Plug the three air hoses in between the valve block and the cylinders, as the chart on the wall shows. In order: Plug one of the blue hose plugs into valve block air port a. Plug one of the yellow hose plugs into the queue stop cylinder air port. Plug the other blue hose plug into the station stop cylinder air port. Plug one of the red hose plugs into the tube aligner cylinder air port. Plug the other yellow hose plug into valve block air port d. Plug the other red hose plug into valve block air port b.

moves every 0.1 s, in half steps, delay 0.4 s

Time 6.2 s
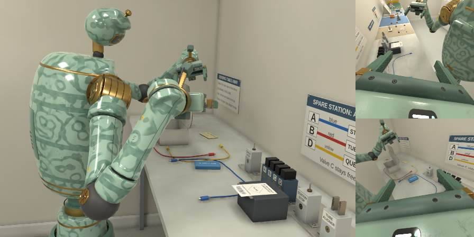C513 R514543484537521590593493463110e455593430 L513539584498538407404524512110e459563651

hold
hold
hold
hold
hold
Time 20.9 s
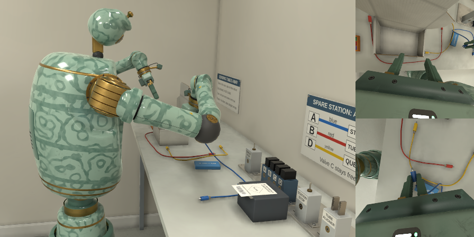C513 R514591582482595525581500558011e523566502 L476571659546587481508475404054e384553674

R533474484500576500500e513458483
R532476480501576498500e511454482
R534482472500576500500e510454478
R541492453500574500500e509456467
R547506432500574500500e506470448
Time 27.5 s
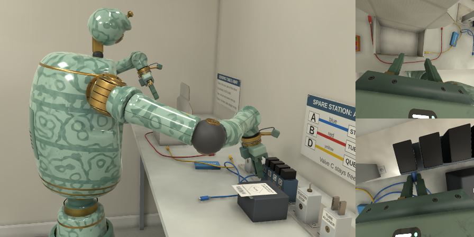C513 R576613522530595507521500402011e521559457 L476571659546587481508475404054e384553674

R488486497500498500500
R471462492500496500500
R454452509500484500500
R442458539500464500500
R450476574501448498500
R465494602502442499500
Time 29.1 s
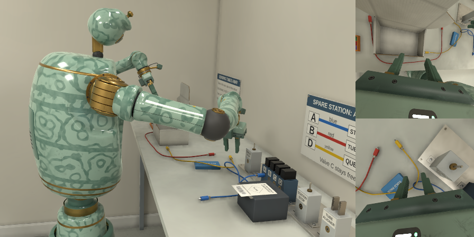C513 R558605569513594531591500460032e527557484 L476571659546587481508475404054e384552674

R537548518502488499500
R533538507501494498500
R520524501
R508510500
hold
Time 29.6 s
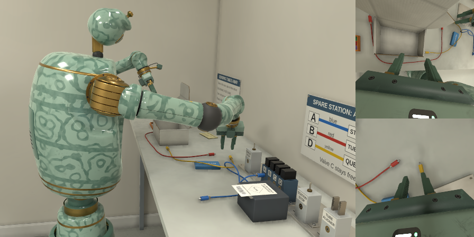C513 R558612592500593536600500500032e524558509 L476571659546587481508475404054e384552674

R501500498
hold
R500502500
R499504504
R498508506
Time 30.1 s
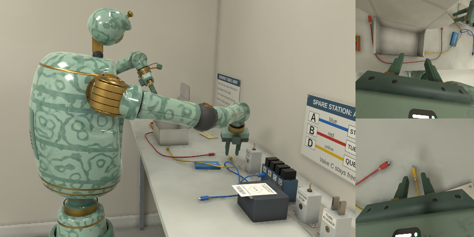C513 R563618593499593536600500503032e522560515 L476571659546587481508475404054e384553674

R498508508500502500500
R498508508
R499508504
R500508500
R500510500
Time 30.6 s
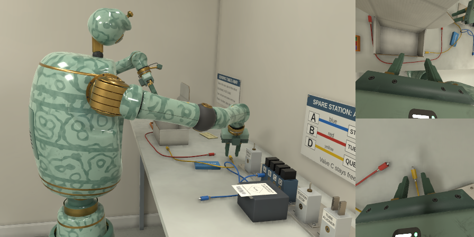C513 R563620594499593536600500502032e521560516 L476571659546587481508475404054e384553674

R500510500
R500510500
R500510500
R498510499
R498510499
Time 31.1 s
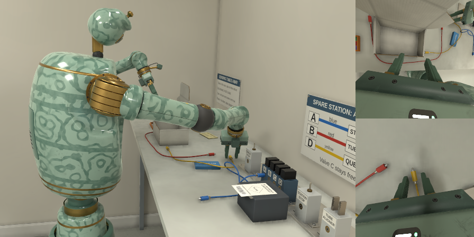C513 R563622595500593536600500501032e520561518 L476571659546587481508475404054e384553674

R500500500
hold
hold
hold
hold
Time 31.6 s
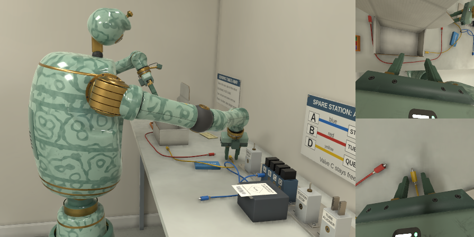C513 R563624595500593536600500501032e519562519 L475570659546587481508475404054e384553674

hold
R498498499500500500467
hold
hold
hold
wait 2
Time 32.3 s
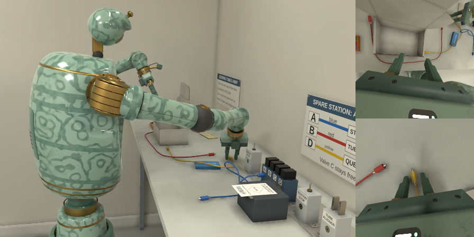C513 R563624595499593536600500501014e519562519 L476571659546587481508475404054e384553674

hold
hold
hold
R499498498
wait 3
R496474499500502500500
R488448497500504500500
R461438490502508501500
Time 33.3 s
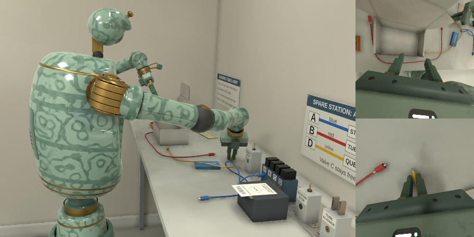C513 R563624595500593536600500501011e520562518 L476571659546587481508475404054e384553674

R434440483501514502500
R425446470499524502500
R427454456499534502500
R438472438499550502500
R451488421499564502500e506510423
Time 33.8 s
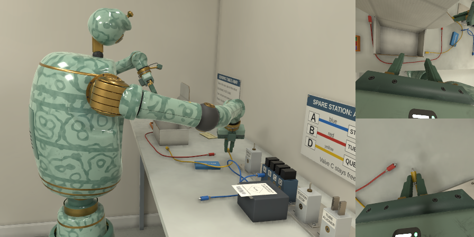C513 R557613594502593536600499496011e523559511 L476571659546586481508475404054e384553674

R467498415499568502500
R483502415499570502500
R501502418499572502500
R517502420499572502500e501482459
R531504423498570499500e503468466
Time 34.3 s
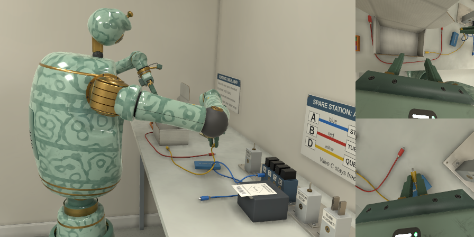C513 R541605578517593532589500454011e527558490 L476571659546586481508474404054e384553674

R538506434498564499500e502468476
R545518456498550499500e502476492
R546528481500532500500e502492507
R538530496500518500500
R526524503500510500500
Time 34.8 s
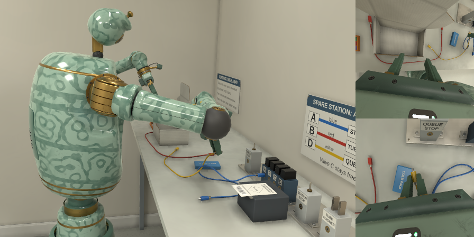C513 R544606557532593516542501409011e527555477 L476570659546587481508475404054e384553674

R514512502
R504504501
hold
hold
R515500504
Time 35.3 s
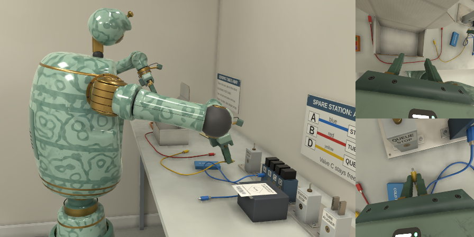C513 R554612553535594507520500402011e527554477 L476571659546587481508475404054e384553674

R535500509
R543500511
R541500511
R533500509
R527498507
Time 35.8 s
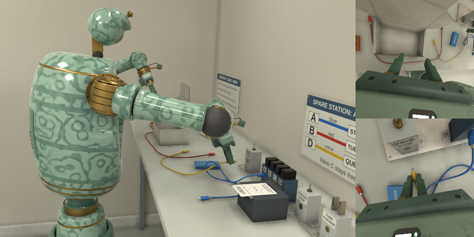C513 R556613554535594508520500402011e527554478 L476571659546587481508475404054e384553674

R522498504
R518498503
R514500502
R516500502
hold
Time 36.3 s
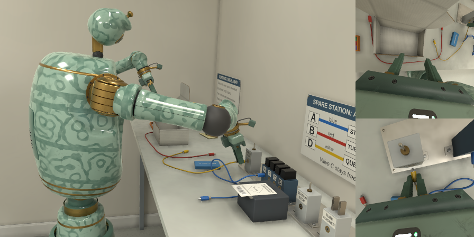C513 R566613556534594508520501402011e528555482 L476571659546587481508475404054e384553674

R512500501
R512500501
hold
R514500502
R520500501
R527500501
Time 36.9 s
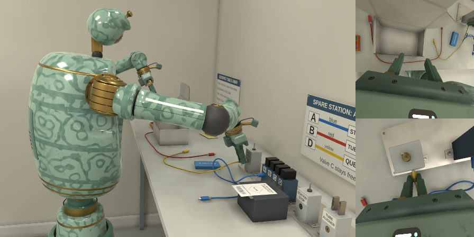C513 R568613556533594507520501402011e528555484 L475570659547586481508475404054e384553674

R531500502
R529500501
R531500502
hold
hold
hold
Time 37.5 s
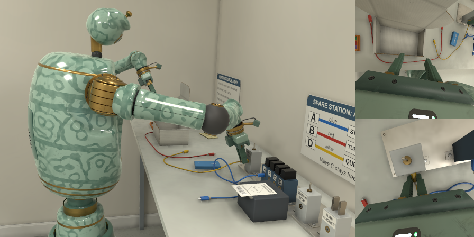C513 R569613557531595507521501402011e528554485 L475570659547586481508475404054e384553674

R513500499
R499500498
R494500498
hold
hold
hold
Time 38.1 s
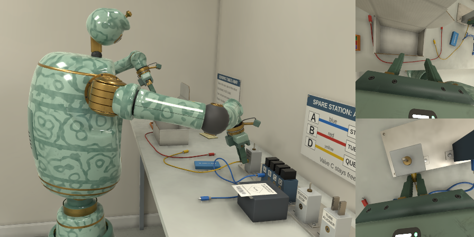C513 R569613557532595507520501402011e528554485 L475570659547586481508475404054e384553674

R498498499
hold
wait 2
R498498499
hold
hold
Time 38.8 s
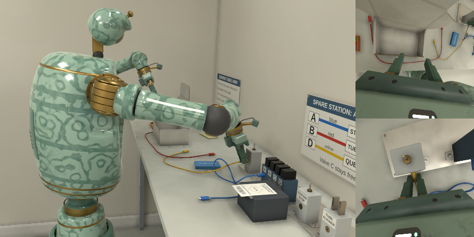C513 R569613557535593508520501402011e528555484 L476571659546587481508475404054e384553674

hold
R498498499500500500521
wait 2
R493486494
R481464487
R472446466
R469436436
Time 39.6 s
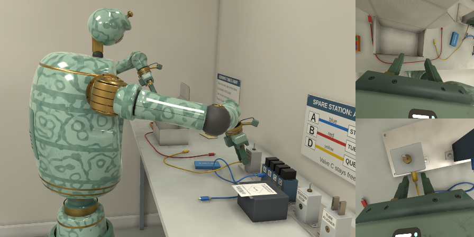C513 R569613557535593508520501402032e528554484 L476571659546587481508475404054e384553674

R484450411
R509472397
R524488393
R530492392
R531494390
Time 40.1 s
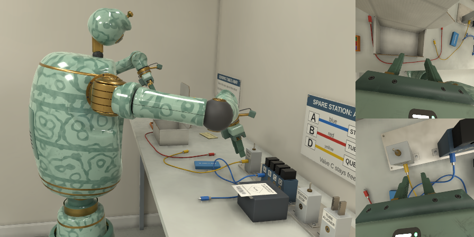C513 R563601547535593508521501402032e528549475 L476571659546586481508474404054e384553674

R531496390
R533496391
R532494393
R530496400
R529500414499502502500
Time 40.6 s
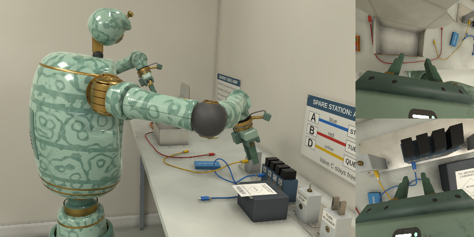C513 R570598517535593508521501402032e520546450 L476571659546586481508475404054e384553674

R529504429
R532508442
R531510454
R526510465
R516508479
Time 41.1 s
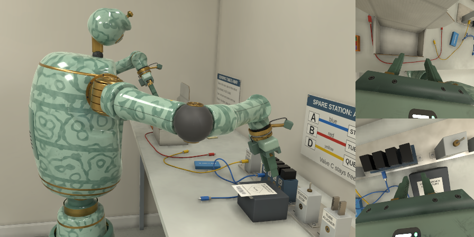C513 R578597491534594508520501402032e509545435 L476570659546586481508475404054e384553674

R506502491
hold
hold
hold
hold
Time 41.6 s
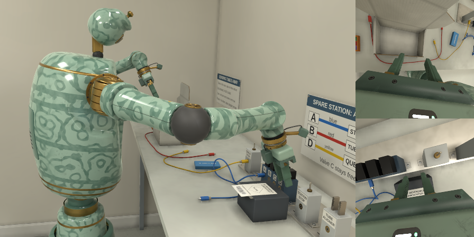C513 R584600481534594508520501402032e508545434 L476571659546587481508475404054e384553674

R503518503
R507538504499500498500
R511546505
R509542504
R500530500500498500500
R492516498
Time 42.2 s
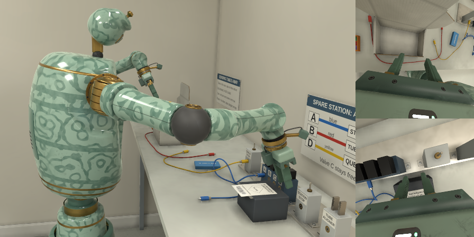C513 R585603481535593508520501402032e508546434 L476570659546587481508475404054e384553674

R483506495
R473504491
R466504487
R462504486
R462502486
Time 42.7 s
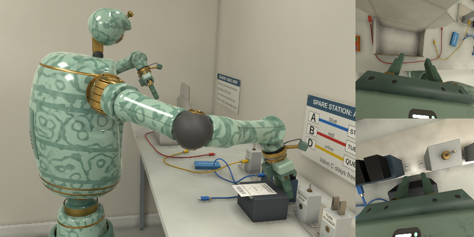C513 R586610482536593507521500402032e509549436 L476571659546587481508475404054e384553674

R463504484
R460506481
R463504484
R470504488
hold
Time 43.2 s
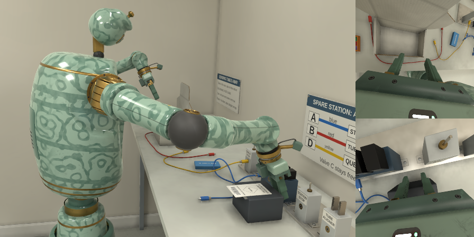C513 R582610480537593507520500402032e506548432 L476571659546587481508475404054e384553674

hold
hold
R496480499499496502500
R501454504499488504500
R490424514498470501500
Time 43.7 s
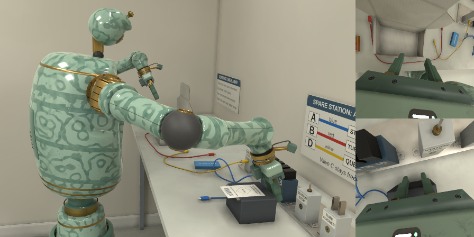C513 R577611478536593507520500402032e502548429 L476571659546587481508475404054e384553674

R472420522497450503505
R451446529498430506500
R435474537498414506508
R426490536497406503500
R424494538497404503512
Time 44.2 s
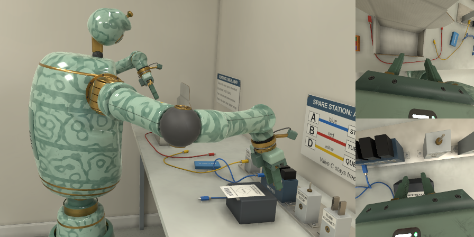C513 R575600480533594511535499406032e502545428 L476571659546587481508475404054e384553674

R424498536499404504500
R427500533499404504507e505494503
R428508531499404504500e512494509
R432514530499404502508
R433518526499404502500
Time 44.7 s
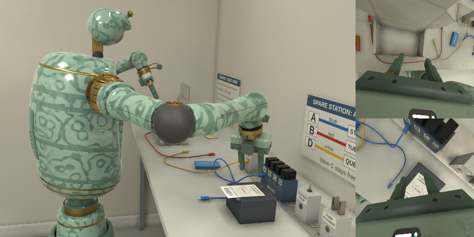C513 R558594490513595528592498462044e498543425 L476571659546587481508475404054e384553674

R436520524499404502507
R436520522499404502500
R441524522498406499504
R450534516498410499500
R464548511500416500500
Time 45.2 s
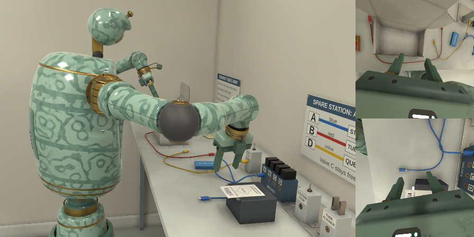C513 R539597498486596526587499549067e501542427 L476571659546587481508475404054e384553674

R482560506500426500500e529508532
R496564499501440498500
R501554498501456498500
R501540498500470500500
R501522498500484500500
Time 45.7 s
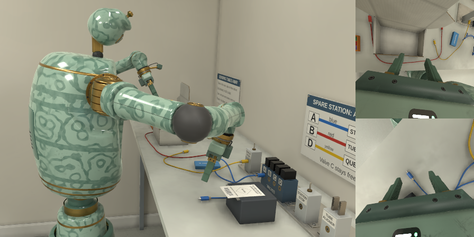C513 R526607503472596506521500598071e509545435 L476571659546587481508475404054e384553674

hold
hold
hold
R498502499
R498506501500498500500
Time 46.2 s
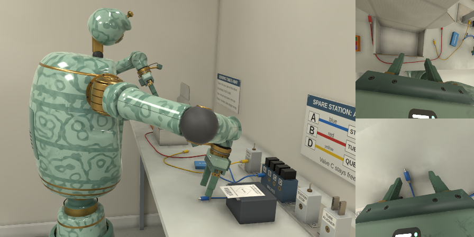C513 R526619502472596497490500599071e513547440 L476571659546587481508475404054e384553674

R496508501500496500500
R496510499500496500500
R498510499
R500510500
R498512499
R498512499
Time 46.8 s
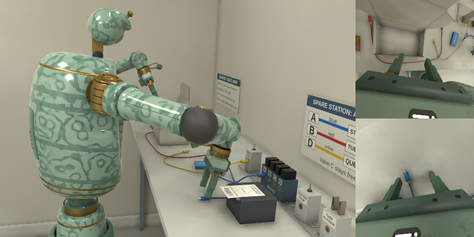C513 R526620503473596497488500599071e513548441 L476571659546587481508475404054e384553674

R500510500
R500510500
R500510500
R500500500
hold
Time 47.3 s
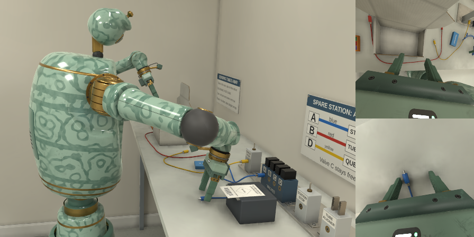C513 R526623502472596496488500599071e514549441 L476571659546587481508475404054e384553674

hold
hold
hold
hold
R498498499500500500460
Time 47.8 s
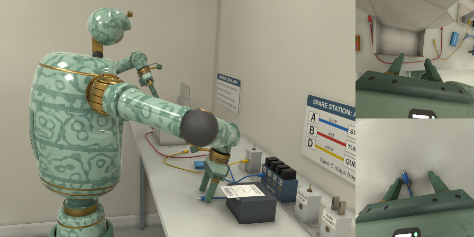C513 R526624503472596497488500599070e514550441 L476571659546587481508475404054e384553674

R498498499500500500460
R500498500501500498460
R500500500500500500470
hold
hold
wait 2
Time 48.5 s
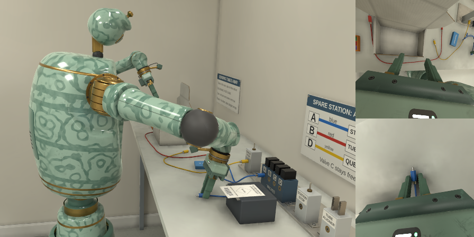C513 R526624503473596497488500599019e514549441 L476571659546587481508475404054e384553674

R498470499501502498500
R498438499499506498500
R500412500498518499500
R502400501499532502500
R508400494499546502500
R514412485499560502500
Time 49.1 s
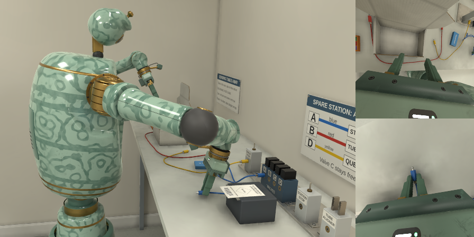C513 R526619503474596497489500599011e513549441 L476571659546587481508475404054e384553674

R523436475501570502500
R531458467501576502500
R534472464502578501500
R535476462502576501500
R535476462502576501500
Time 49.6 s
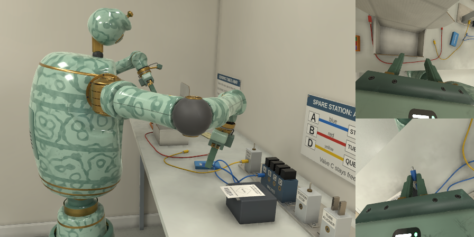C513 R528595501474596508529500596011e508541434 L476571659546587481508475404054e384553674

R537476462502576501500
R537478460502576501500
R535480460502576501500
R534484459502576499500
R534486457502576499500
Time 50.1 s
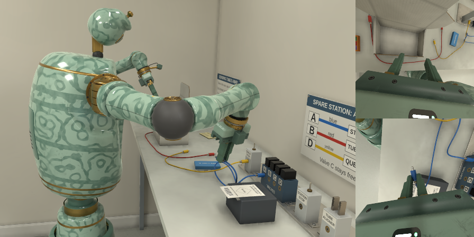C513 R537587490485595526585500552011e498540424 L476571659546586481508475404054e384553674

R535488455502576499500
R535490455503576497500
R535492455503576497500
R537492454502578499500
R541492455501576498500
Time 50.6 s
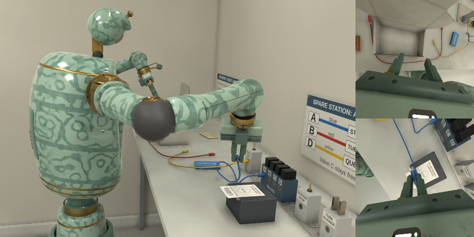C513 R547582479506594533598500482011e487539418 L476571659546587481508475404054e384553674

R543498455501576496500
R545520462501570496500
R544544472501560498500
R540562488501542498500
R533570500499526498500
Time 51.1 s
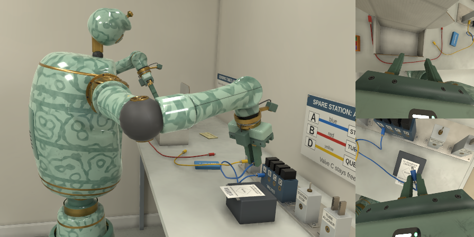C513 R557580466529593522562499422011e482539415 L476571659546587481508475404054e384553674

R522560504498516499500
R514542502500510500500
R508524502
hold
R498500501
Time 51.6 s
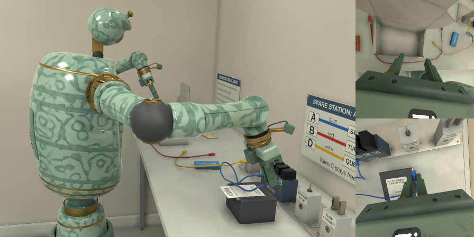C513 R568594461537593508524499403011e487540418 L476571659546587481508475404054e384553674

hold
hold
hold
R517502505499500504500
R535506509498500508500
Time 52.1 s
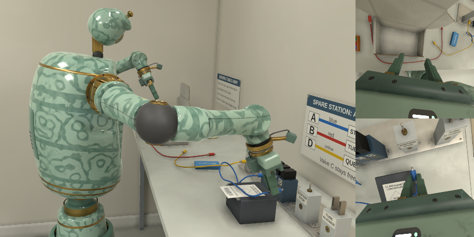C513 R570599462537593507521500402011e489541419 L476571659546587481508475404054e384553674

R545508510497500510500
R545508510496500509500
R539514508496500507500
R531524506498500506500
R519536505
R510542503
